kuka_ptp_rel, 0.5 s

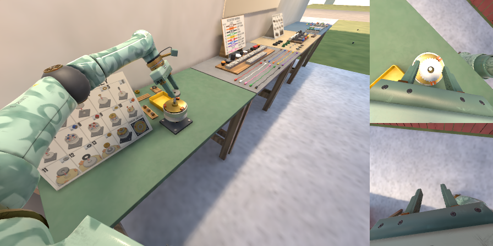R joints 110 82 -101 126 124 -136 3, 368 -459 182, 1 -42 -91, -100 2 -2, 46. L joints 94 37 -79 51 141 -101 144, 638 261 195, 8 -50 -86, -99 -17 1, 57. Torso joints 322. Base. Camera 150 28 521, 67 25 -70, 35 -94 0

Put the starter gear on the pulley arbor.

R: PTP_REL {A1 -0.09, A2 -0.04, A3 0.01, A4 -0.17, A5 -0.15, A6 0.16, A7 -0.22}
L: PTP_REL {A1 -0.79, A2 -0.45, A3 -0.01, A4 -0.31, A5 -0.66, A6 0.75, A7 -0.94}
L: GRIP(47.1)
